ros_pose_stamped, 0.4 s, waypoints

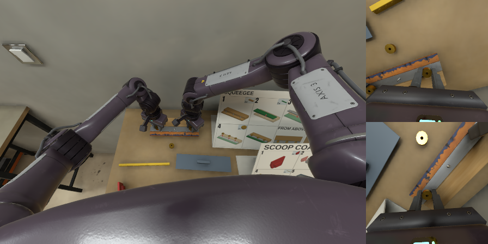R 480 -102 882, 0 0 -100, 84 54 0, 25. L 506 66 883, 0 0 -100, 55 83 0, 23. Base. Head -8 60. Camera 123 -10 1584, 49 -7 -87, -14 -99 0
right_pose: {position: {x: 0.4796, y: -0.1023, z: 0.8816}, orientation: {x: 0.481, y: 0.876, z: 0.000, w: 0.000}}
right_gripper: {position: 0.0245}
left_pose: {position: {x: 0.5062, y: 0.0655, z: 0.8830}, orientation: {x: -0.288, y: -0.958, z: 0.001, w: 0.001}}
left_gripper: {position: 0.0231}
base: {forward: 0.0000, left: 0.0000, turn_left: 0.000}
head: {pan: -0.142, tilt: 1.048}

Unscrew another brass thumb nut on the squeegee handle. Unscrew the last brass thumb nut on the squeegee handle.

right_pose: {position: {x: 0.4801, y: -0.1019, z: 0.8822}, orientation: {x: 0.476, y: 0.880, z: 0.000, w: 0.000}}
right_gripper: {position: 0.0353}
left_pose: {position: {x: 0.5067, y: 0.0656, z: 0.8820}, orientation: {x: -0.284, y: -0.959, z: 0.001, w: 0.002}}
left_gripper: {position: 0.0365}
base: {forward: 0.0000, left: 0.0001, turn_left: 0.000}
head: {pan: -0.144, tilt: 1.047}
